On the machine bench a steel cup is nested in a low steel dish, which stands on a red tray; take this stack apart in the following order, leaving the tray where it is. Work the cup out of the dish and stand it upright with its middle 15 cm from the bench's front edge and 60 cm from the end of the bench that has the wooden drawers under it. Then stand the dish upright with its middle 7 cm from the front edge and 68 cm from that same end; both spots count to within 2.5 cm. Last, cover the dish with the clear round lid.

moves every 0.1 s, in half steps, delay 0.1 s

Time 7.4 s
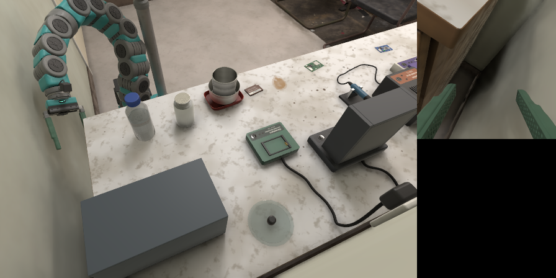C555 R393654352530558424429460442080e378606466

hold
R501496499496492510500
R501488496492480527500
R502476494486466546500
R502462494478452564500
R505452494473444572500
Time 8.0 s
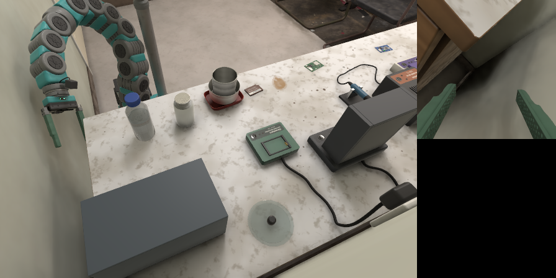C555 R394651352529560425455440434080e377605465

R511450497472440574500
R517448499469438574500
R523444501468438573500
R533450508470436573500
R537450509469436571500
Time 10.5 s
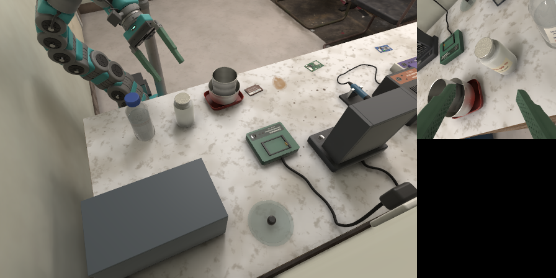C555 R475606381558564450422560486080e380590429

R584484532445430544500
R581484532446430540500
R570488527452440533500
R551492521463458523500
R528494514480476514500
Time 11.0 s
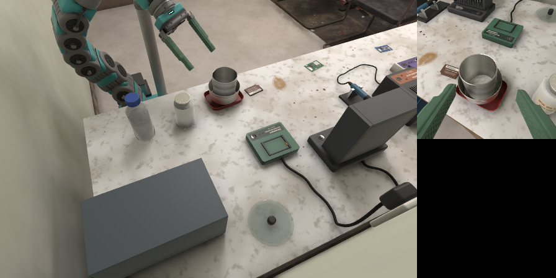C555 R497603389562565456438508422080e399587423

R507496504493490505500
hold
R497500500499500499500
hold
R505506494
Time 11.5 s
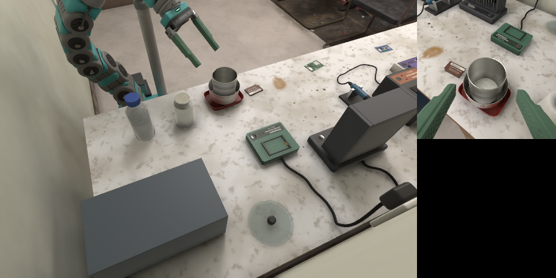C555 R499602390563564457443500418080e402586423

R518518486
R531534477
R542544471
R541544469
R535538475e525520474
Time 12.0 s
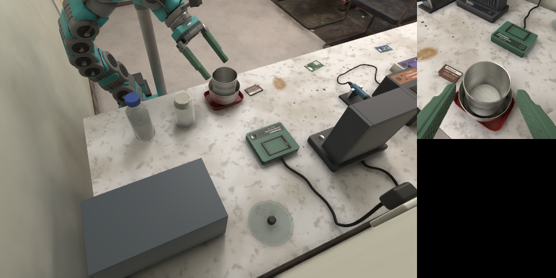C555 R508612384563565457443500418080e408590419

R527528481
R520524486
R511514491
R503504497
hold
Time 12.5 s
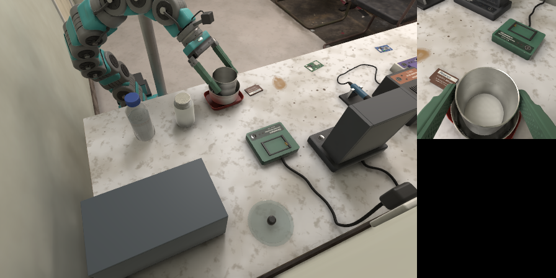C555 R513617381563565457443500418080e412592416

R499498499499500499460
R499498499500500500460
R497498500500500500460
hold
R497498500500500500460
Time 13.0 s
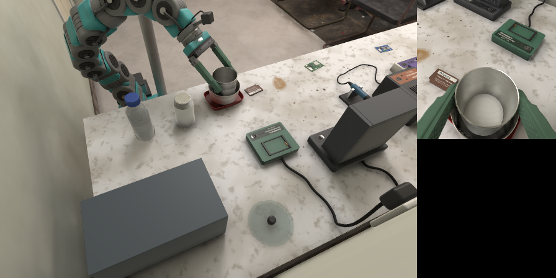C555 R513617381563564456443500418071e412593416

R500500500500500500490
R500498500500500500490
R497498500500500500490
hold
hold
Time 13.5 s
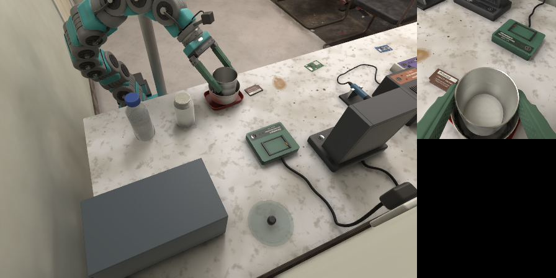C555 R513617381563564456443500418071e411593416

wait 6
R497498500
hold
hold
R497496500
R497486500e499488499
R497470500e499472499
R497456500e500460500
R497448500e501456501
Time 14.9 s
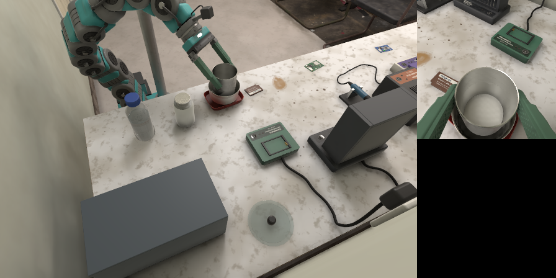C555 R513613381563564456443500418071e411589416

R499448501e500456503
R499458501e499458501
R497472500e496466499
hold
hold
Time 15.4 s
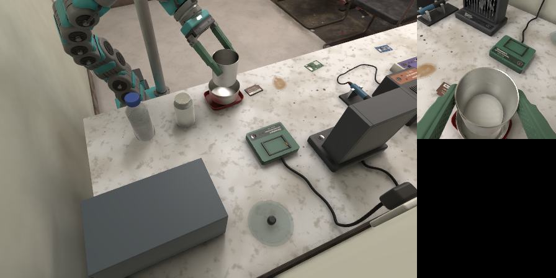C555 R513603381563564456443500418071e412578416

hold
hold
hold
R520494502500498500500
R547492504500496500500
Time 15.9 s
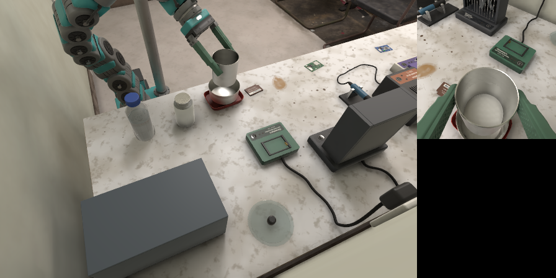C555 R513602381563564457443500417071e411578416

R576496508499494499500
R593496507500492497500
R602504508500490497500
R604514509498488496500
R603526511497488497500
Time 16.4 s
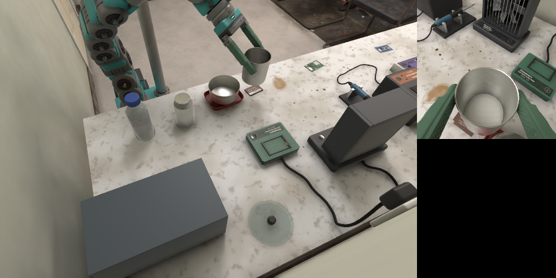C555 R537603382566565462450500413071e432577417

R597534508499488499500
R584548508500490497500
R564558506498492496500
R536556505500494497500
R510542504e503524479
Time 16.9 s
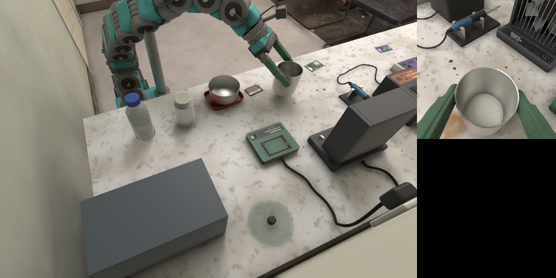C555 R560617384569565468458500409071e452584417

R497524500e495516482
R497514500500498500510
hold
hold
hold
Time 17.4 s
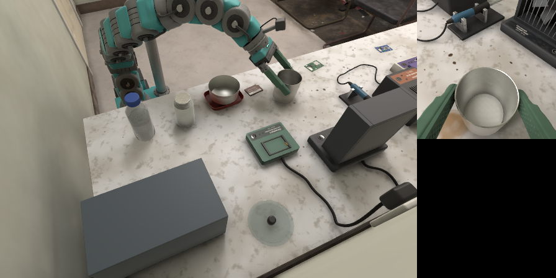C555 R561622384570564469459500409079e452588414

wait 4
R497498503
hold
hold
hold
R482484508
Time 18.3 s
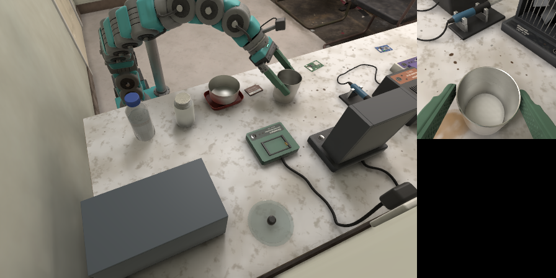C555 R561622384570564469460500409080e452588414

R464468513500502500500
R445454520
R428452524499504501460
R409464524499508504460
R399484523498510506460
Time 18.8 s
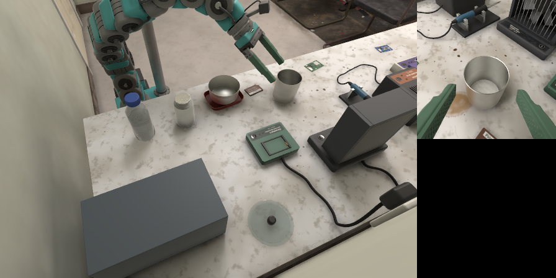C555 R545613390568564466456498410079e437581418

R394496521496514507460
R389502519496516510461
R392500519499514510500e428488521
R398502519499512510500e433494515
R419500513499510507500
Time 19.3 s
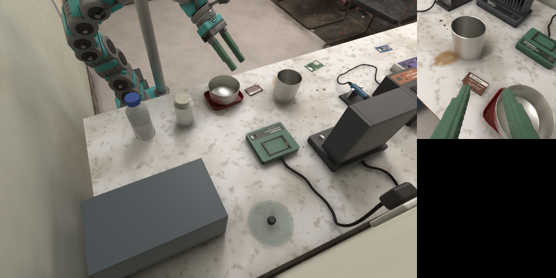C555 R519613395560566456446493416038e419577424

R445500510500506506500
R473500506
R490498502
hold
hold
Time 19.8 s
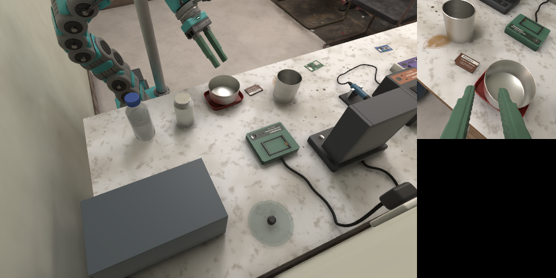C555 R509613397557568453444491418030e409577426

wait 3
R497500497
hold
hold
R497498500
hold
R503504497
R512514489
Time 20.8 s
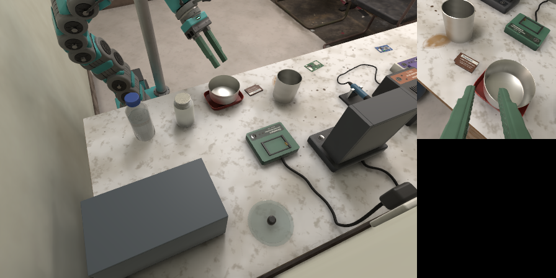C555 R509613397557568453443491418030e409577426

R522526482
R530536476
R531536474
R524530479
R517524483
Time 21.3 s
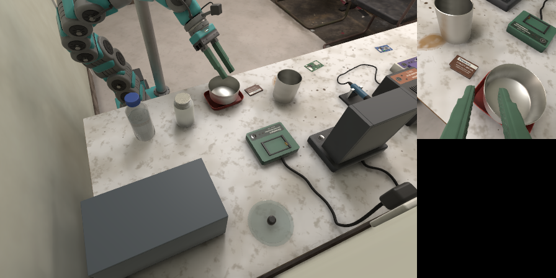C555 R515621392556568453443491418030e415579423

R513518488
R509512492
hold
hold
R497498500500500500470
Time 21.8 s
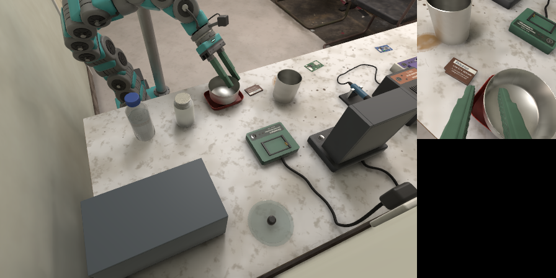C555 R519625389557568453443491418030e418581422

hold
hold
hold
hold
hold
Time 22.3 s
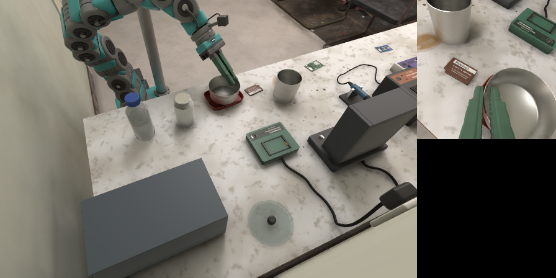C555 R519625389556568453443491418007e418581422

hold
hold
R497494500
R499482499e501484496
R500464500e501466496
R499454501e501456499
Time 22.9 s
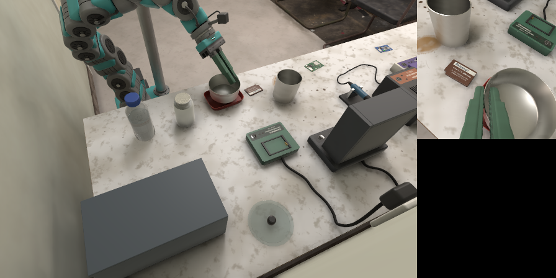C555 R519622389556568453443491418006e418580421

R497456500e500458500
R499464499e499464501
R499480499e500480500
Re500494500
hold
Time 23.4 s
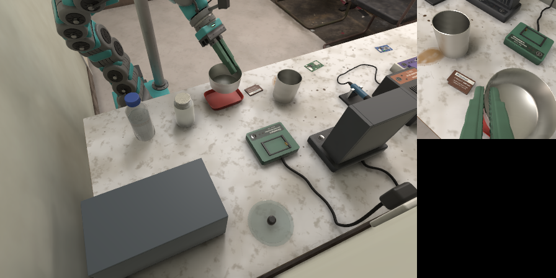C555 R519614389556568453443491418006e419570421

hold
R514500518500496500500
R534502540500492500500
R555502559500488500500
R568504574499484499500
R580506579499478499500
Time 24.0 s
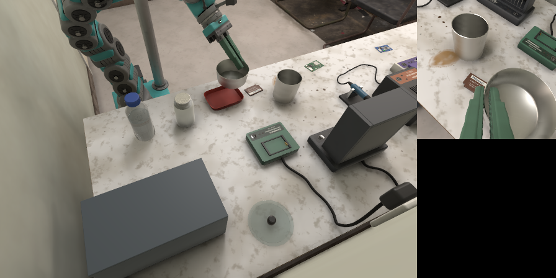C555 R526615397558568456448490415006e424569424

R584504577500476497500
R586502571501474496500
R592506565500474497500
R599508548500474497500e584522499
R603508532500476497500e589528493
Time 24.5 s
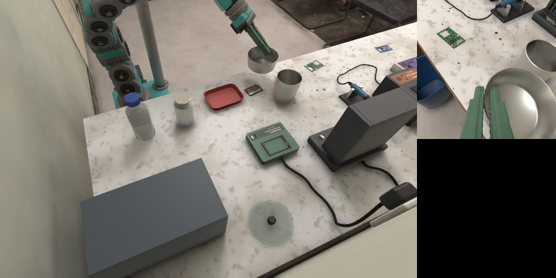C555 R550617417566569470468490406006e443570430

R596522516500480497500
R578530502498486496500
R545540497498492496500
R515538498500496497500
R500526497
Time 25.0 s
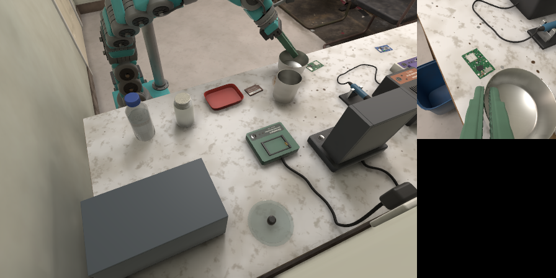C555 R573625421570568481483490402006e462577428

R497512497501498499518
R499504499
R499500499
hold
R497498500
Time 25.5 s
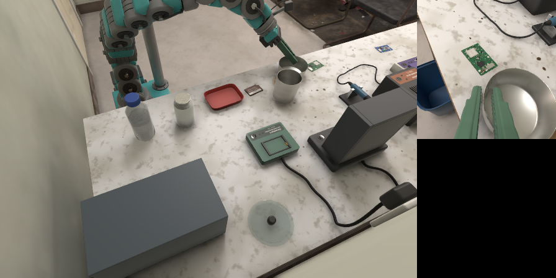C555 R573629421571568482484491402018e462579426

hold
hold
hold
R485480502
R473462506500502500500
R466450508
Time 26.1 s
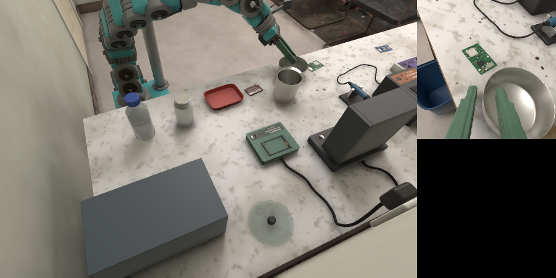C555 R571626421571568482484491402024e461578426

R465448504
R463450478499504499500
R464454450499510499500
R466460424500514497500
R466466409498518496500
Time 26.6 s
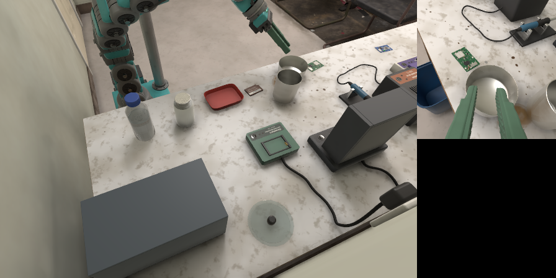C555 R562613415571567478479490403024e452573426

R467472399498520496500e477502469
R467478399500522494520e481504467
R467486396500524494500
R467492396497524495500
R467498396497526495500
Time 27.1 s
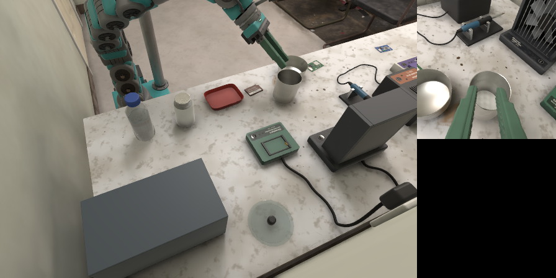C555 R553608387568563464460492409026e445573417

R467500396498526493500
R467502396498526493500
R467504396497528492500
R466508397497528492500
R466512397498528493500e506516476
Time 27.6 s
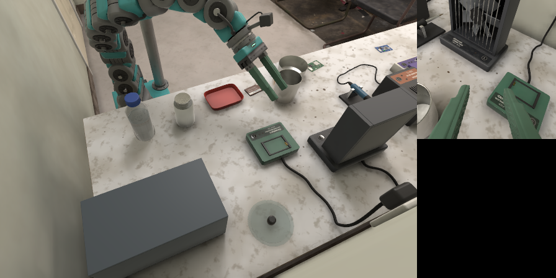C555 R544609358561559447438493422044e443574411

R467514399498526493500
R469514400497526495500
R467516399497526495500
R467518401498524493500
R467520401498522493500
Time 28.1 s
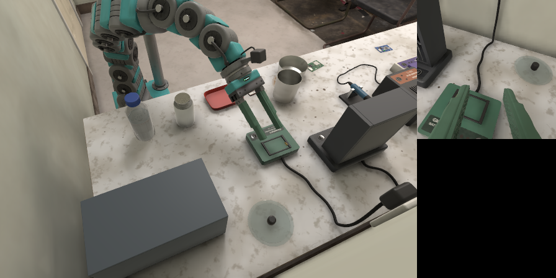C555 R535614329549555432421496439044e445579404

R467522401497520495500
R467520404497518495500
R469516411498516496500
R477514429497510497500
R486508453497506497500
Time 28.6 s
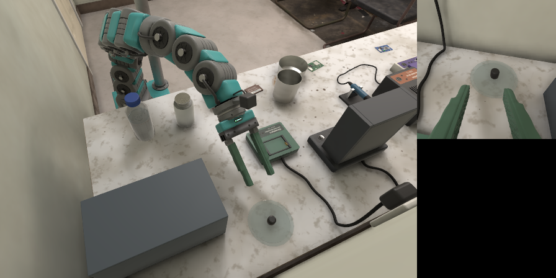C555 R527620303539553425412500453044e450585394

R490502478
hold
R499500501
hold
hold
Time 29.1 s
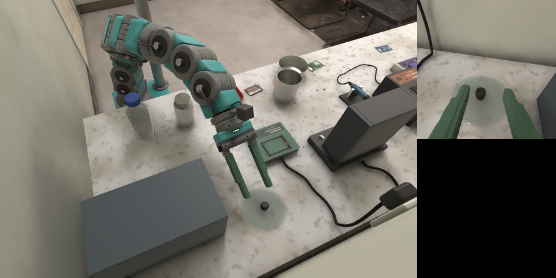C555 R526621299539552424411500455044e451587391

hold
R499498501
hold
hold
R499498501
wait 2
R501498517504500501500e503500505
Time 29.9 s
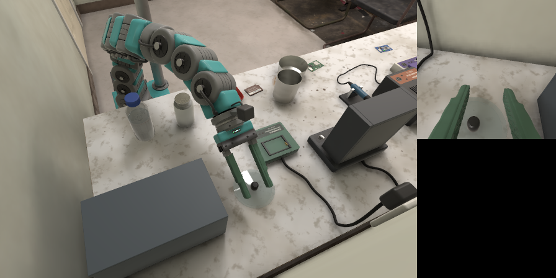C555 R526621299539552424411500455044e451587391

R502500531507502504500e508498512
R503508532509502505500e508498509
R503516524509500505500e507500504
R499526513507500504500e503506497
R498530506e502516494
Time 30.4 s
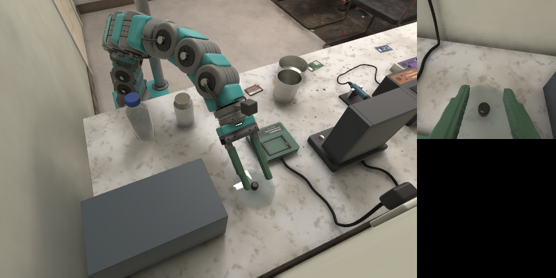C555 R527623304537557427411500455044e453586394

R496528502e498514493
R499520501
R497510500
hold
hold
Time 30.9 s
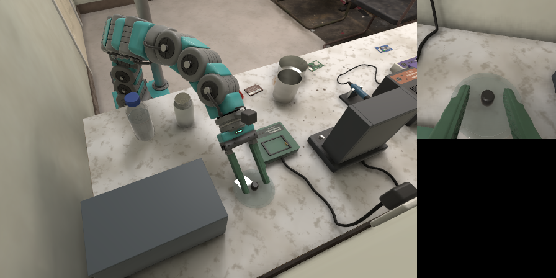C555 R527630305536559427410500455044e452589392

R497498500500500500460
R497498500500500500460
R497498500500500500460
hold
R499496501500500500460
hold
